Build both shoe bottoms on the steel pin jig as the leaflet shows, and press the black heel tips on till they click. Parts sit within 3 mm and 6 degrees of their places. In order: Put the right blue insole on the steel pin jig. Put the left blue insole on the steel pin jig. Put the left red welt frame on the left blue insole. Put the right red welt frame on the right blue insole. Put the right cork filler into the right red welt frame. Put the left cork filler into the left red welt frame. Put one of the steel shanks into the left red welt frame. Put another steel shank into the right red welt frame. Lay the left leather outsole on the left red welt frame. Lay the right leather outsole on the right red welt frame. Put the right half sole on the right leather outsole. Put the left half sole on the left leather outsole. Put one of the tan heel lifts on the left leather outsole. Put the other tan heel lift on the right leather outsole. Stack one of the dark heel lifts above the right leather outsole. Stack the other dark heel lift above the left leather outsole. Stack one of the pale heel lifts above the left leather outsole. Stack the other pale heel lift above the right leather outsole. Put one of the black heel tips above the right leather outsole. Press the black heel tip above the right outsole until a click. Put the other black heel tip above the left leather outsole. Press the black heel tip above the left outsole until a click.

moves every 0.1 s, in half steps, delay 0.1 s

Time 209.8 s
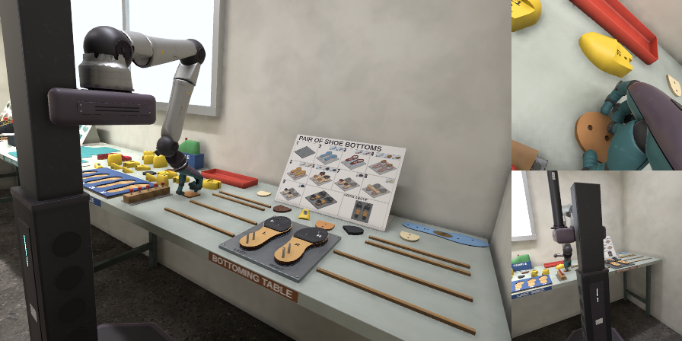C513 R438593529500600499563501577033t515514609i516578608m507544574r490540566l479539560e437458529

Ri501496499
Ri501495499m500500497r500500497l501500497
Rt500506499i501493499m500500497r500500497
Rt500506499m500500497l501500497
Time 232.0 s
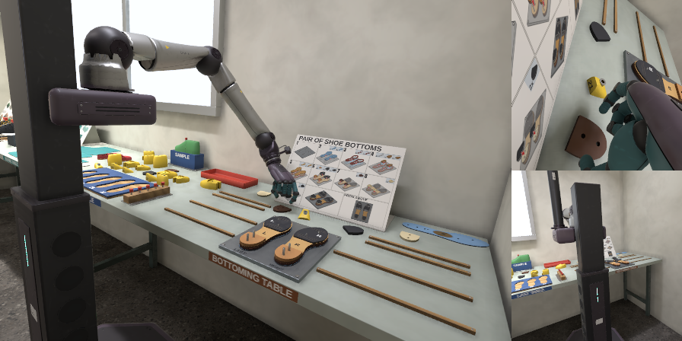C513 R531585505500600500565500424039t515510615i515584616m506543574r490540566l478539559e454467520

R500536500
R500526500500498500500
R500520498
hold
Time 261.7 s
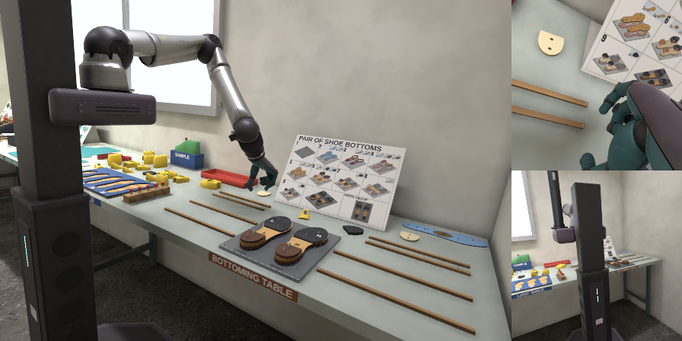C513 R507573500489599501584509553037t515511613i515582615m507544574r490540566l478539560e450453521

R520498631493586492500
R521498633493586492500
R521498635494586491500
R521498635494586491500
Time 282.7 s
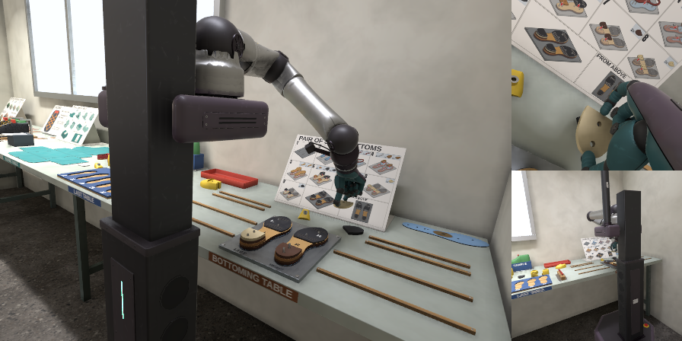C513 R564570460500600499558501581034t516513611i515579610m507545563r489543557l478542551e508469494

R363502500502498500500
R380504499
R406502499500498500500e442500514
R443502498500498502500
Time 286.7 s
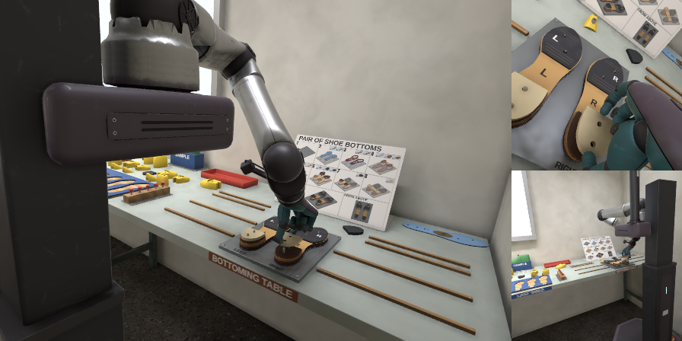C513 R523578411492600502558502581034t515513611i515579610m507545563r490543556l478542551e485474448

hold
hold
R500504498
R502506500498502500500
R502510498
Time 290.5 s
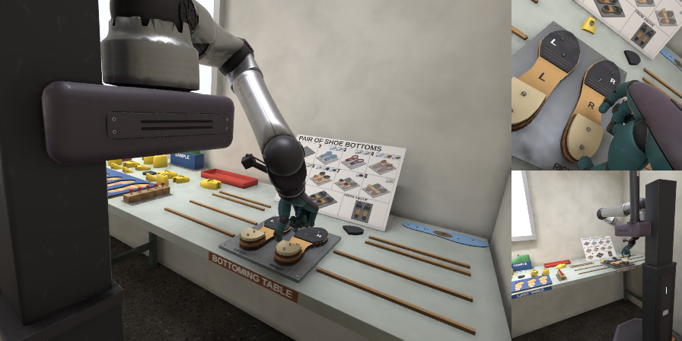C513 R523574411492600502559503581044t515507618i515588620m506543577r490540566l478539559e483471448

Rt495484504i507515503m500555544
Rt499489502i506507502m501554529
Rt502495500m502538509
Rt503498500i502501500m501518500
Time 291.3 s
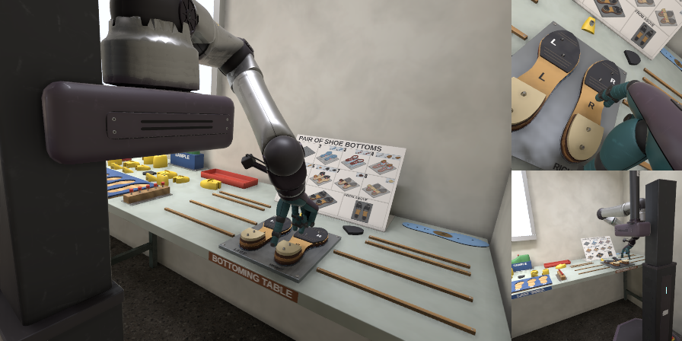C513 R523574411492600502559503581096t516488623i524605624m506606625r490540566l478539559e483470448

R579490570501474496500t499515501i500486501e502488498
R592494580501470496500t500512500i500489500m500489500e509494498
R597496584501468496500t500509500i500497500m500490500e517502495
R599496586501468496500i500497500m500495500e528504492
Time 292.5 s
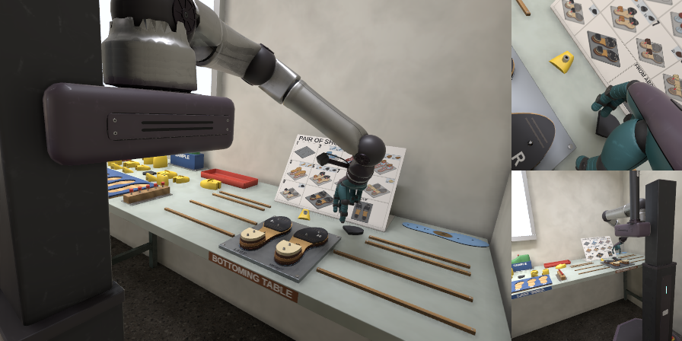C513 R571573454498600500508500600064t515508624i524587626m506587625r490540566l479539559e502477441

R571532562503474496500
R547552540
R521548519
R509528508
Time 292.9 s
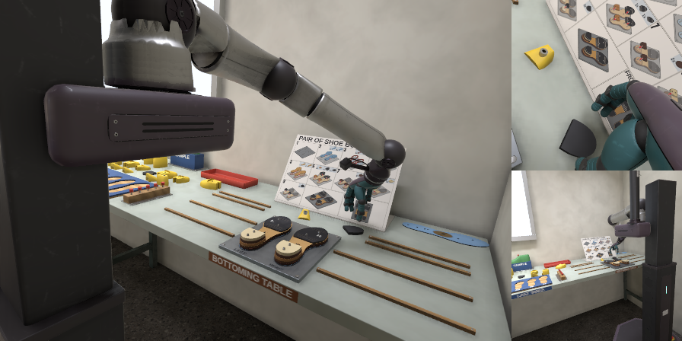C513 R583579464499600500494500600064t515507624i524587626m506587625r490540566l479539560e512486433

hold
hold
hold
hold
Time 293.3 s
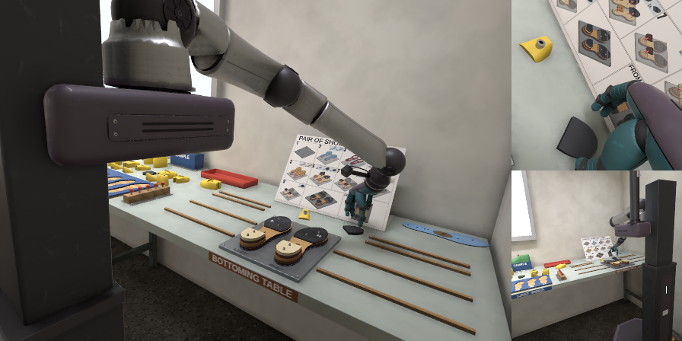C513 R584581465500600501494499600064t515507624i524587626m506587625r490540566l479539560e513487432

hold
R498498500
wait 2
R494514499500498498500
R491532496
R491542496
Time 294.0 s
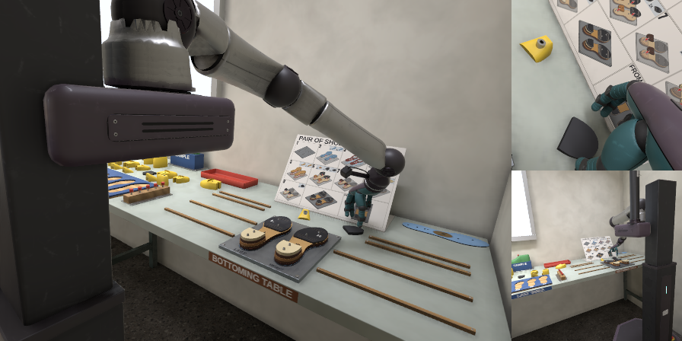C513 R583584465500600501493499600064t515507624i524587626m506587625r490540566l479539560e513488432

R495538497500498500500
R496528497
R498520500
hold
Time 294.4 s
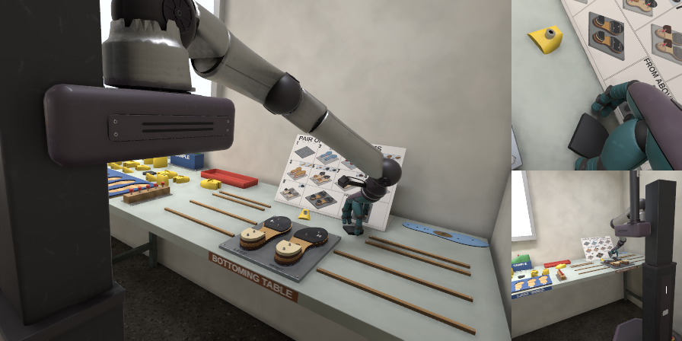C513 R583589465500600501492499600064t515507624i524587626m506587625r490540566l479539560e514492430

hold
hold
Rt500505500i500496500m500495500
hold
Rt500505500i500496500m500495500
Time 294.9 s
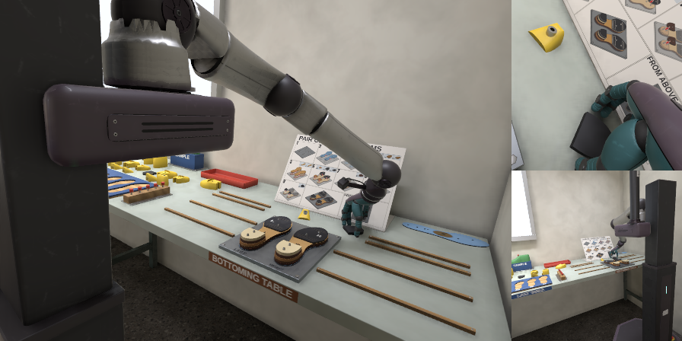C513 R583590465500600501492499600060t515508624i524584626m506583625r490540566l479539560e514493430

Rt500505500i500496500m500495500
Rt500505500i500495500m500495500
Rt500505500i500495500m500495500
Rt500499500i500495500m500495500
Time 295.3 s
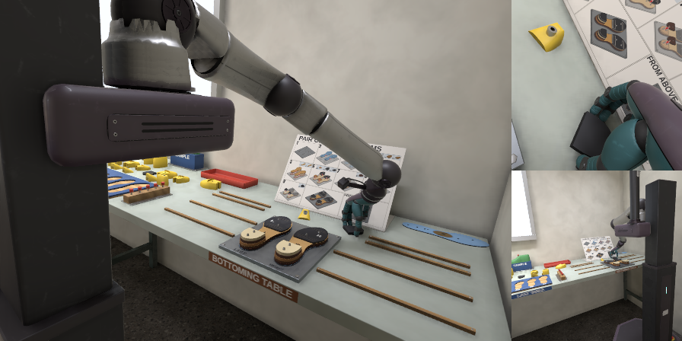C513 R583590465500600501492499600051t515511624i524577626m506576625r490540566l479539560e514493430

Rt500499500i500494500m500495500
Ri500494500m501500500
Ri500494500m500501500
Rt500505500i500498499m500498499l500500499
Rt501507500r500500498l500500498
Ri499498499m500496499r500500497l501500497
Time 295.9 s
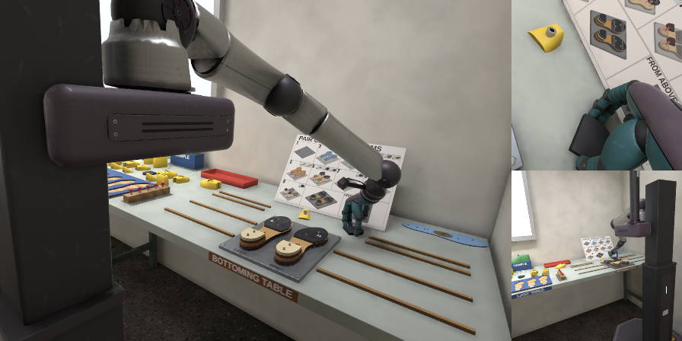C513 R583590465500600501492499600050t515510624i524574626m506575625r490540566l478539559e514493430

Rm500498500
Rr500500497l500500498
R498500498r500501498l500501498
hold
hold
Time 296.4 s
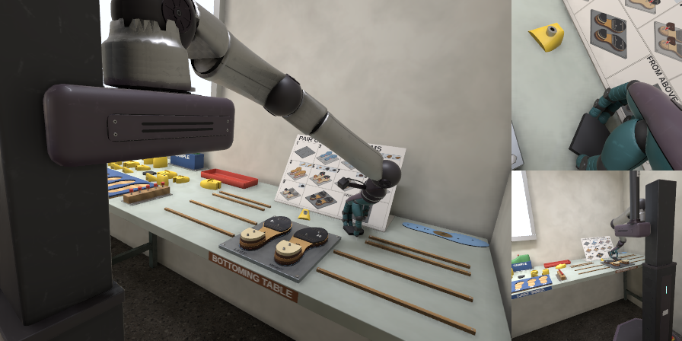C513 R583590465500600501492499600049t515511624i524575625m506574625r490541561l479540555e514493430

R498482498
R498462498
R497428495
R490406490500504500500
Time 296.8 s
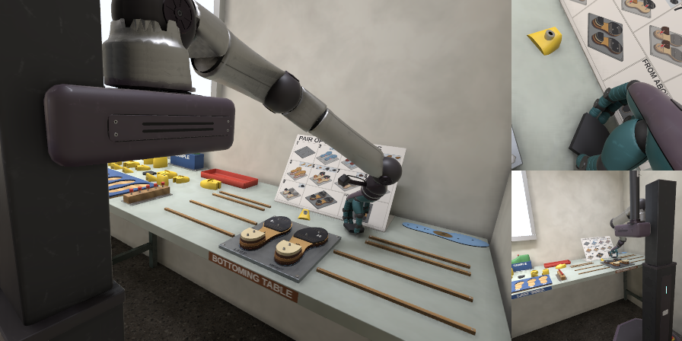C513 R583585465500600501492499600049t515511624i523575625m506574625r490541561l479540555e513489432

R476414479500524500500e449432549
R459440463500548500500
R440472447500570500500
R428488434500582500500
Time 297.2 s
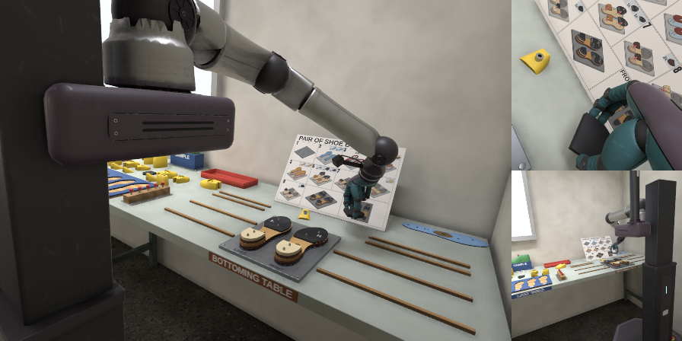C513 R577573460501600502515498599049t515511624i523575625m506574625r490541561l479540555e501476441

R421498426500588502500e396452546
R420500422498590502500e394456539
R420502422498590502500t499505500i500497500m500497499r500500499e400460530
R420500422498590502500e403458523
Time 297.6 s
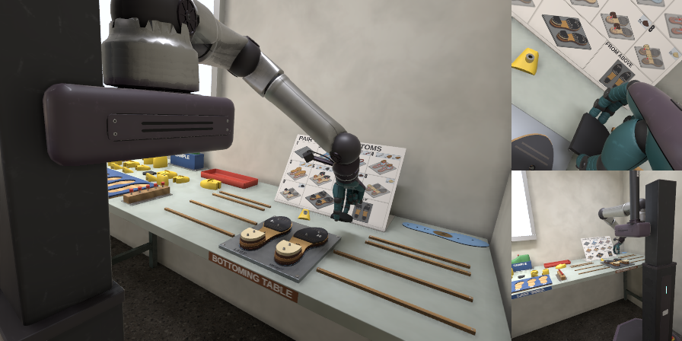C513 R564573447501600501563498577049t515511624i524575625m506574625r490541561l479540555e484468448

R420500422500590502500e407458517
R418500422498590500500e403462513
R420500422498590500500e413462506
R420500422498590500500e418466501
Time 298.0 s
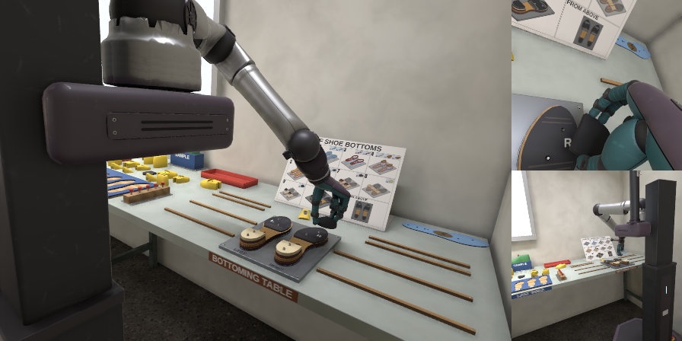C513 R550573434501600500594499534049t514511625i524575626m506574625r490541561l479540555e467461451

R422500424500592500500
R422500424500592502500
R422500424500590502500
R423502427500588502500
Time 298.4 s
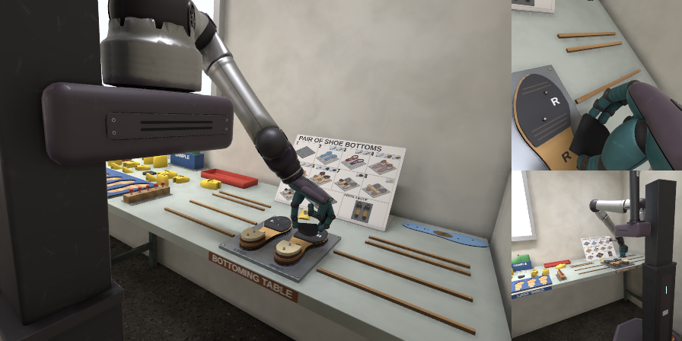C513 R536572421501600500598499480049t514511625i524575626m506574625r490541561l479540555e457455450

R435514439498574500500
R450522455498558500500
R473522474500534502500t501506500i500498500
R488514487500516502500
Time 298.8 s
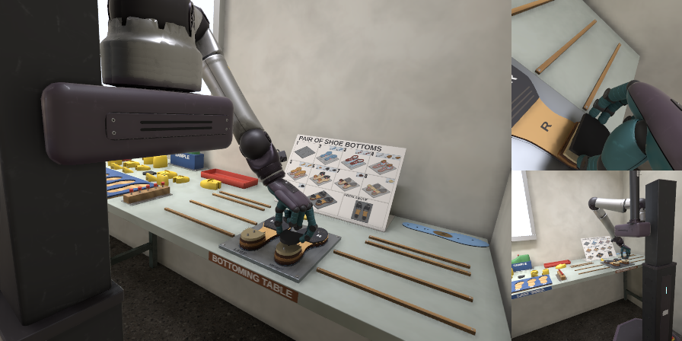C513 R526575412501600499584498445049t514511625i524575626m506574625r490541561l479540555e454454450

hold
hold
R500498498
hold
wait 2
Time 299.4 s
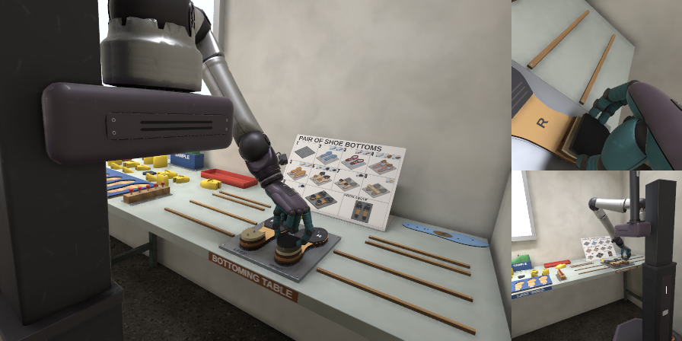C513 R526576412500600499582499443049t515511625i524575626m506574625r490541561l479540555e455454450

hold
R503500496
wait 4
R500502498502502500500
R500504498502502502500
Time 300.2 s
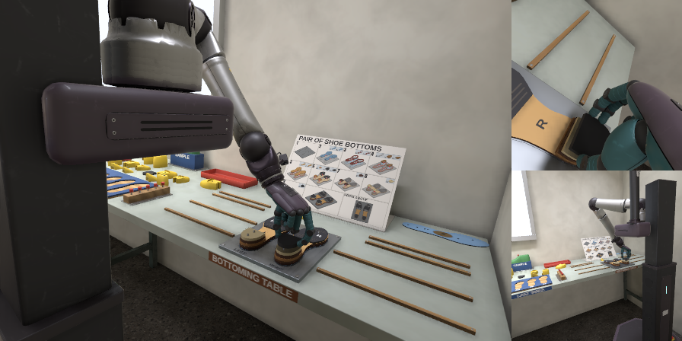C513 R526576412500600499583499444049t515511625i524575626m506574625r490541561l479540555e455454450

R500506498502502502500
R500508498502502502500
R499510496502502502500
R499512496
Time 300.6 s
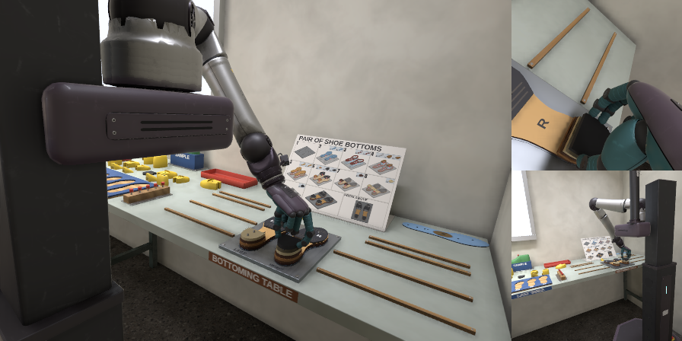C513 R526577412499600500582500442049t515511625i524575626m506574625r490541561l479540555e457454450

R499510496
R500506498
hold
hold
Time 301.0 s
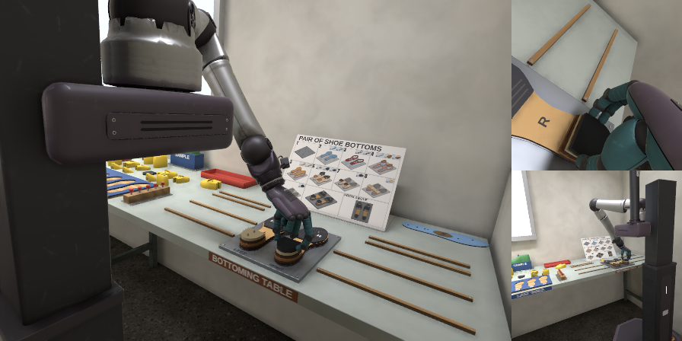C513 R526579412499600500581501442050t515510625i524575626m506574625r490541561l479540555e458455450

Rt501504500m500499500
Rt500501500i500499500
Rt500499500i500501500m500501500
Rt500497500i500504500m500503500
Rt500495500i500506500m500506500
Rt500492500i500512500m500512500r500500502l500500502
Rt500496500l500499503
Rt500500499
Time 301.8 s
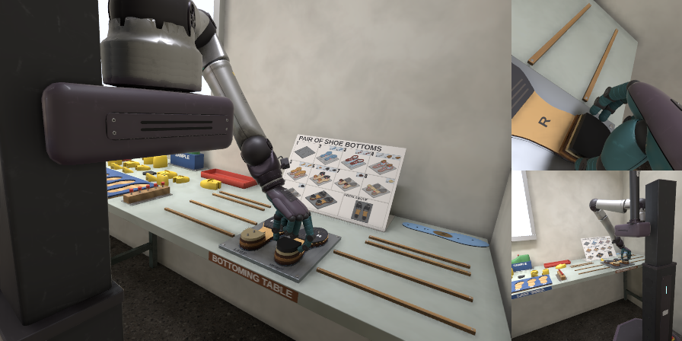C513 R526579412499600500582501442065t515504625i524584626m506583625r490541562l478540556e458455450

R499496496i500501499r500500502l500499502
R493486494500498498500t500502500r500500502
R488476491t500507500i500496499m500494500r500499503l501500502
R487478493500498498500t500514500i500487500m500488500
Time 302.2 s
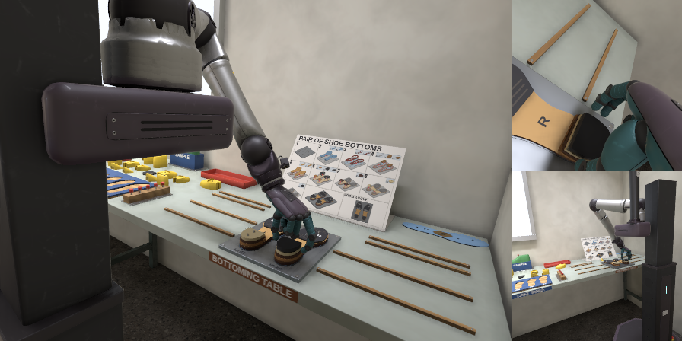C513 R526578411499600500582501443067t515506624i524587625m506587625r490541564l478539559e456454450

Ri500487500m500488500
R498496498t500511500i500488500m500488500
Rt500509500i500489500m500489500
Rt500509500i500496500m500495500
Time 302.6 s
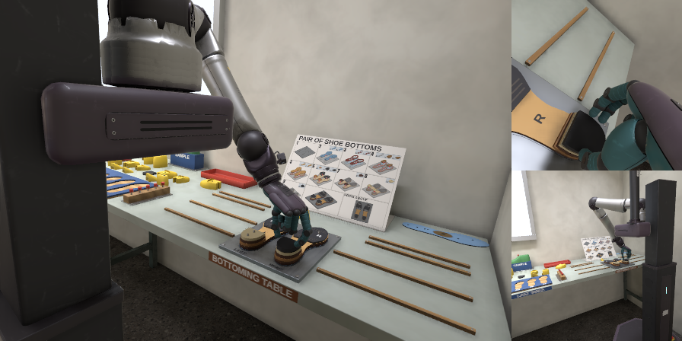C513 R524576411500600500582500443037t515520624i524572625m506572625r490540566l479539560e455453450

Rt500504500i500496500m500495500
Rt500503500i500497500
Rt500499500i499500500m500499500
Rt500506499i499497500m500497499r500500499l500500499
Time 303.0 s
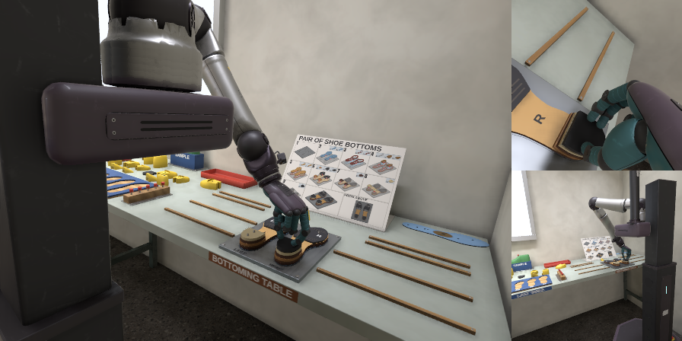C513 R524576411500600500582500443025t515526624i524566625m506566625r490540566l479539560e455453450

Rt500502500i500499500m500499500r500501500
Rt501508498i500496499m500496499r500501498l500500498
Rt500498500i500501500m500501500r500500501l500499500
R501504496t500498501i500500501l500500501
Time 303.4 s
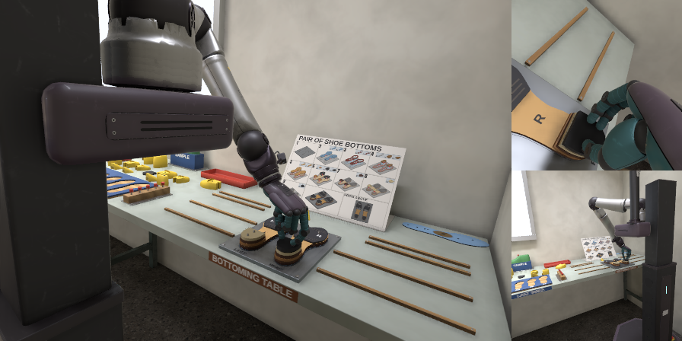C513 R524576411500600500582500443017t516532623i524564625m506563624r490541565l479539559e455453450

R501510496i500501501m500502501l500500501
R500516498
R500518498
R498524500
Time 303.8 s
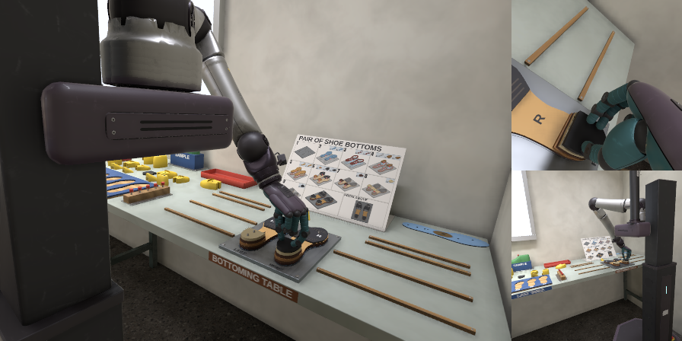C513 R525577411500600500582500443023t515527625i523564625m506565625r490540566l479539560e455454450

R498526500t500501500
R498526500
Rt500502500i500502500m500501501
R498526500
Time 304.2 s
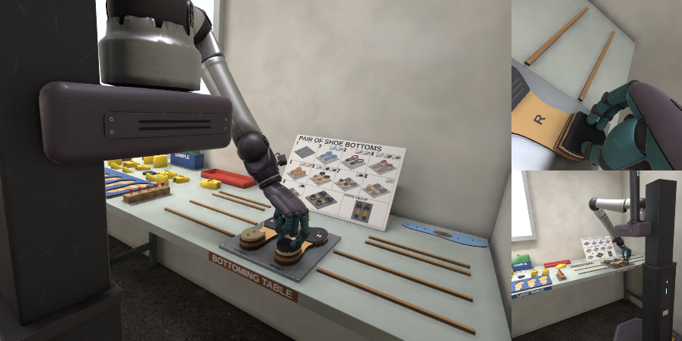C513 R525577411500600501582500443023t515527624i523564625m506564625r490540566l479539560e456454450

R498524500m500502501
R498510500t500503500i501502501
R498494500t500496500i501510501m500509501
R498492500t500481500i501523500m500522501
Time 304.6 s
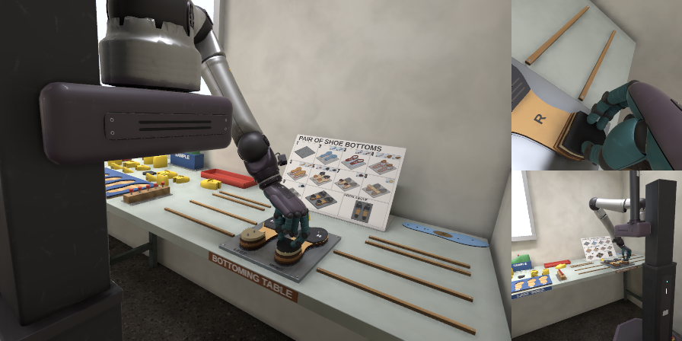C513 R524577411499600501582501443024t515528624i524566625m506567625r490540566l479539560e456454450

R500492498t500474499i501528499m500526499
Rt500483499i499515499m500515499
Rt500494500i499502500m500503500
Rt500501500m500497500
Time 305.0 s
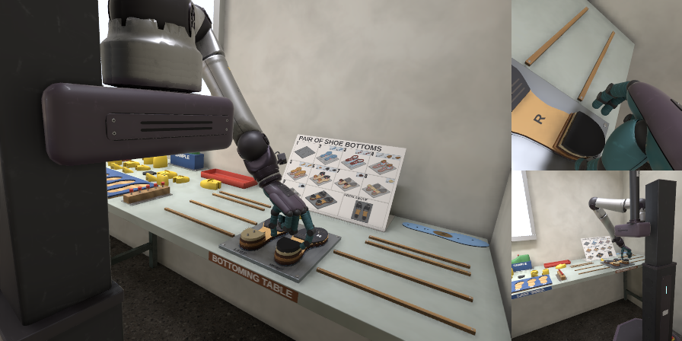C513 R524576411500600500582500443069t515506624i524590625m506589625r490540566l479539560e455453449

hold
R504506499t500501500i500498500
R508514502i500499500
R506522501
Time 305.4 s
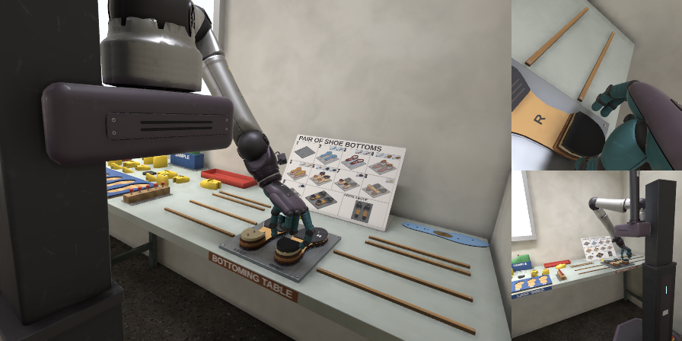C513 R525577411500600500582500443065t515507624i524586625m506587625r490540566l479539560e455454450

R504524501
R500518498
hold
hold
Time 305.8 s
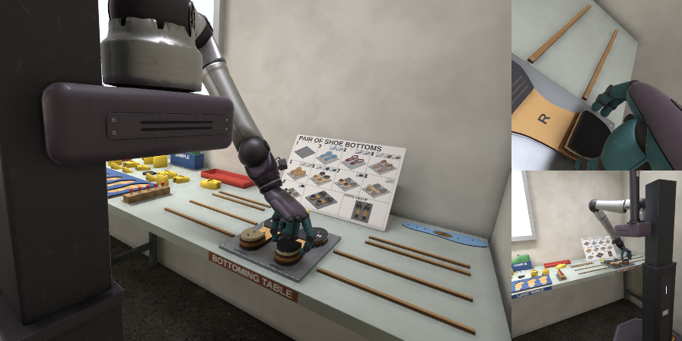C513 R525580411500600500582500443065t515507624i524586625m506587625r490540566l479539560e456457450

hold
Rt500506500i500495500m500495500
hold
Ri500495500m500495500
Rt500504500i500495500m500495500
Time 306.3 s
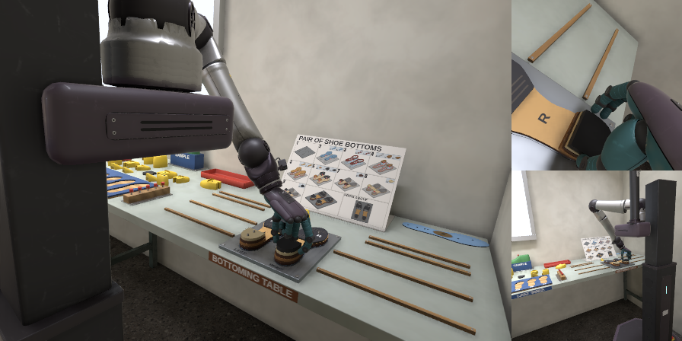C513 R525580411500600500582500443056t515512624i523582625m506582625r490540566l479539560e456457450

Rt500499500i500495500m500495500
Rt500499500i500495500m500495500
Ri500495500m500496500
Ri500499500m500496500
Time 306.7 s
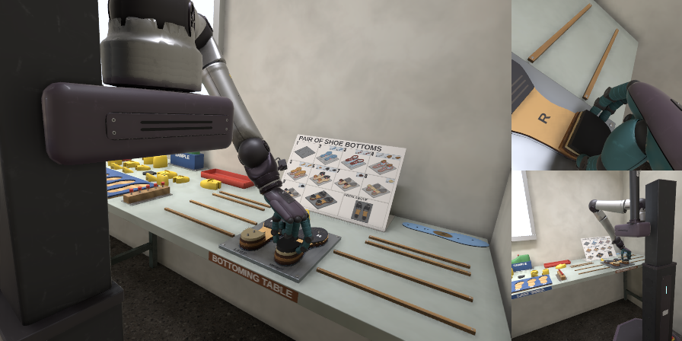C513 R525580411500600500582500443050t515511624i524576625m506575625r490540566l479539560e456457450

R500500498i500501500m500496500
Rm500496500
Rt500505500i500497500m500499500r500500499
Rt500510499i500495499m500497499r500500497l500500498
Rl501500497
R500498498t501510500i500495500m500495499r500500497
R500496498r500500497l501501497
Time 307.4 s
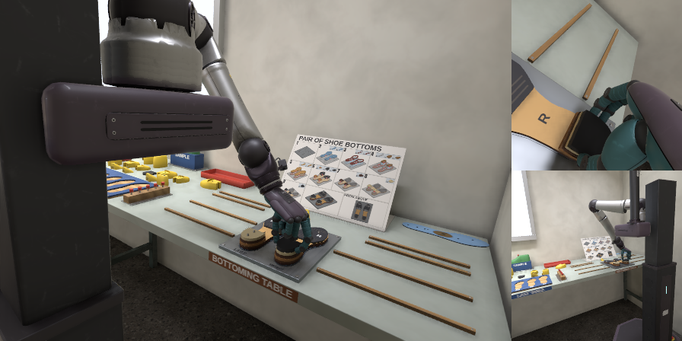C513 R525580411500600500582500443048t515513624i524576625m506575625r490540564l479539557e456457450

R500494498i499494500r500500497
R500494498r500500497l500500498
R500494498r500500497l500500498
hold
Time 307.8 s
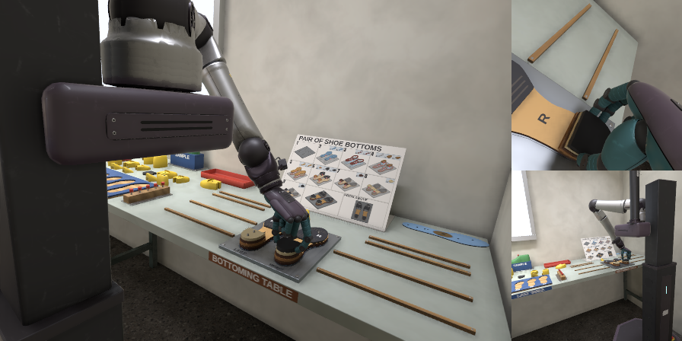C513 R525580411500600500582500443048t515513625i524576626m506575625r491540560l479540555e456457450

Rr500501497l500501498
hold
hold
Rt500504499i500497499m500497499
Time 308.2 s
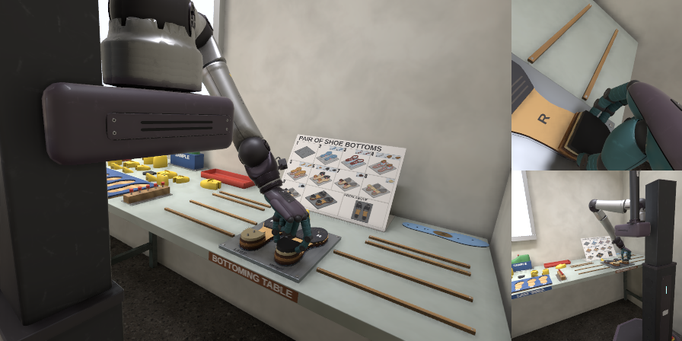C513 R525579411500600500582500443048t515513625i523576626m506575626r491541557l479541552e456457450

Rt500501500i500501500m500499500r500499501l500500501
Rt500498500i500502500m500502500
Rt500496500i500504500m500505500
Rt500491500i500511500m500512500r500500502l500500501
Rt500494500i500509500l501498503
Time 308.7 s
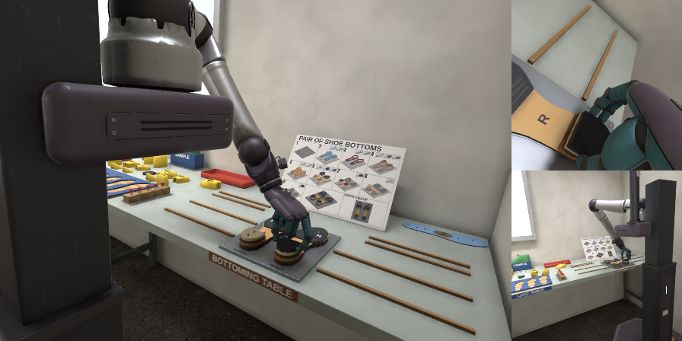C513 R525579411500600500582500443058t515508625i524581626m506580626r491540559l478541553e456456450

Rt500499500m500506500r499501504
Rr499500504l501499503
R500488498r500499503l500500502
R500470498i500499500r500500502l500500502
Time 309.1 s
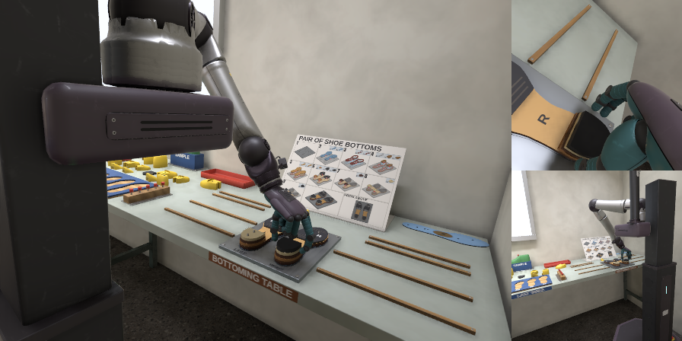C513 R525579411500600500582500443065t515507625i524587626m506587626r490540563l479539557e456456450

R500452498r500500502l500500502
R500446498
R501454496r500500502
Rl500500501
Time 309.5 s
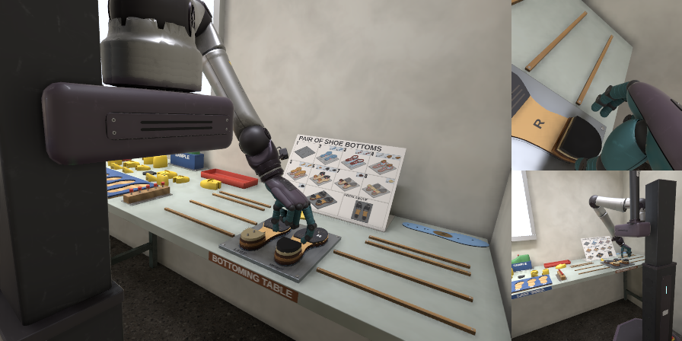C513 R525570411500600500582500443065t515507625i524586626m506587626r490540565l479539559e455448448

hold
hold
hold
B501502500
B503507500
